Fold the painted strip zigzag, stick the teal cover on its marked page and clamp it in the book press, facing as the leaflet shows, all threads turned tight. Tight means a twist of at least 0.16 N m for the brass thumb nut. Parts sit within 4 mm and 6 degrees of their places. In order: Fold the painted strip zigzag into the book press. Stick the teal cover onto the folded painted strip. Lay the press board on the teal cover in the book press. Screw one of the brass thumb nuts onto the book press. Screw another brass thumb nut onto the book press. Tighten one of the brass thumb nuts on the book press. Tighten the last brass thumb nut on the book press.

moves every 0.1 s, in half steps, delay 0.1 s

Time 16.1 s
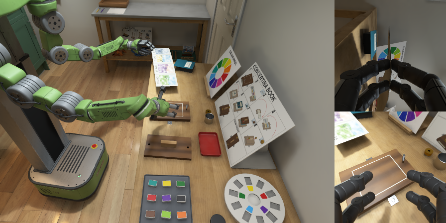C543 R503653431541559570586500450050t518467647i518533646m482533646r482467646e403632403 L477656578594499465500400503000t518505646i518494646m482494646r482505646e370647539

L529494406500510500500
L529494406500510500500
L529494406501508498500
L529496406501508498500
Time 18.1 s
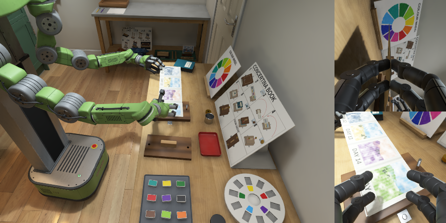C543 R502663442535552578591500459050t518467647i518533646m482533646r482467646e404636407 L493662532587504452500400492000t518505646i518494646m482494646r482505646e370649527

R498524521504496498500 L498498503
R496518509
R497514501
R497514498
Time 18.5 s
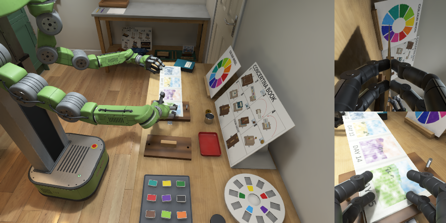C543 R502668445534550580592500461050t518467647i518533646m482533646r482467646e404637407 L493662533587504452500400492000t518505646i518494646m482494646r482505646e370649527

R498508499 L498480489507502500500
L498450470517502499500
L496428452530500498500
L496424442539500499500
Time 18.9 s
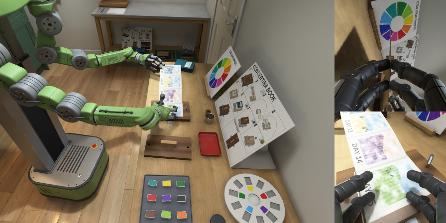C543 R502670445534550580592500461050t518467647i518533646m482533646r482467646e404636407 L493656529587508452500401484000t518505646i518494646m482493646r482505646e368646524

L496426437546500499500e487482479
Re503502499 L498428434554500498500e495500482
Re503498499 L498432431562500498500e504508483
Re503494499 L498432431563502499500e517504485
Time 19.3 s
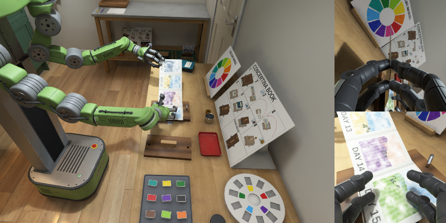C543 R502670445534550580592500461050t518467647i518533646m482533646r482467646e404637407 L492642515587523458499414450000t518505646i518494646m482493646r482505646e365645520

Re503494499 L496436430562500501500e526496483
Re503494499 L496440427563500499500e533490479
Re503494499 L496450423563500499500e536488471
L496462416563500499500e534482463
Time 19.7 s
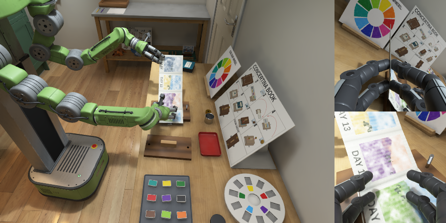C543 R502670445534550580592500461050t518467647i518533646m482533646r482467646e404636407 L492630501588539472498445417000t518505646i518494646m482493646r482505646e371643516

L496468413563500499500e535478458
L495470410563500499500
R497500501 L496480408562500501500
L498490405560500499500t500487493i500515493r500484491
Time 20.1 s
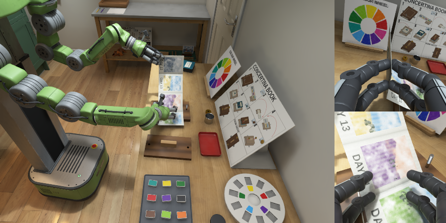C543 R502670445534550580592500461050t518467647i518533646m482533646r482469646e404636407 L492623483588547492498487401000t518506646i518494646m482491646r482503646e378638506

Rr500497501 L498498402559500498500i500514493m500521490r500486492
L498504402556500499500
R501494496 L498508417546502499500i500511494r500490494
R505484489499502502500r500496501 L499514447529502500500
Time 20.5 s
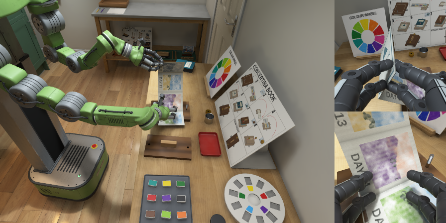C543 R502670445534550580592500461050t518467647i518533646m482533646r482469646e404635407 L491621465588545513499530405000t518509647i518497645m482487647r482500645e383634492

R514476471496508502500 L500520471517502499500i500509496r500492495
R523472451491514503500r500495501 L502520482512500501500
R532470435487518506500 L501518484510500499500t501484491r500490494
R533470428486520507500 L499514483511500498500i500511495m500521490r500486493
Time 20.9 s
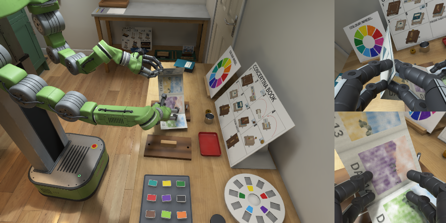C543 R506665437538555575589500455050t518467647i518533646m482533646r482466647e407630404 L491623459588543519498544410000t518507646i518495645m482492646r482504646e384634489

R527470438486518507500r500501500 L497522479521500497500i500513494m500518491r500483491
R517470463488514507500 L497540469537500498500
R509468482488512507500r500502499e510484499 L498556460549500499500e502504482
R505472489490512508500 L497562457553502499500
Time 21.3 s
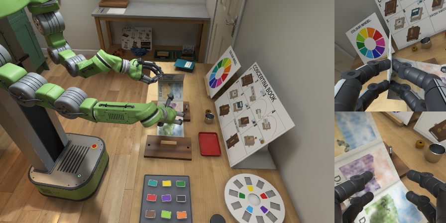C543 R511660426542563565584501445050t518467647i518533646m482533646r482465647e409624402 L491630453589537528499561421000t518506646i518495646m482493646r482504646e383635484

R508470488490512508500r500501500 L498564460553500499500
R508468488490510508500 L499566466552500498500
R505468489490510508500 L497568472549500499500
R505470489490510508500 L497570479547502498500
